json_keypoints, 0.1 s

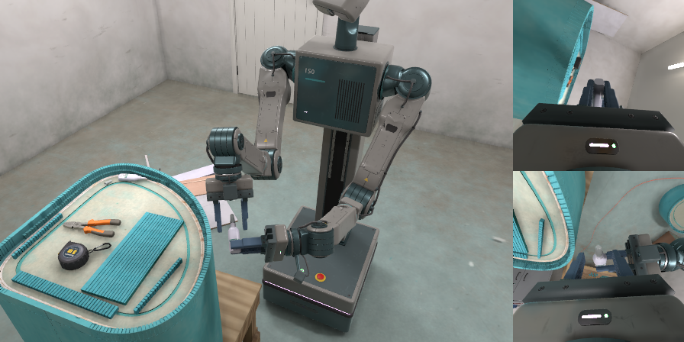R 753 -53 1027, 35 23 -91, -56 83 -1, 52. L 793 -23 1004, 56 -83 3, 24 20 95, 18. Camera 1353 326 1700, -72 -37 -58, -45 89 -1
{"right": {"points": [711.2, -80.4, 1136.7, 772.8, -82.9, 1027.7, 732.4, -23.8, 1027.0]}, "left": {"points": [726.0, 76.2, 999.8, 797.6, -19.4, 1021.7, 788.5, -26.9, 985.8]}}

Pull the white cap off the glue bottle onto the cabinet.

{"right": {"points": [712.7, -80.0, 1146.9, 773.2, -82.7, 1037.3, 732.6, -23.8, 1036.8]}, "left": {"points": [725.6, 75.4, 998.5, 797.3, -20.5, 1011.0, 789.4, -26.7, 993.5]}}
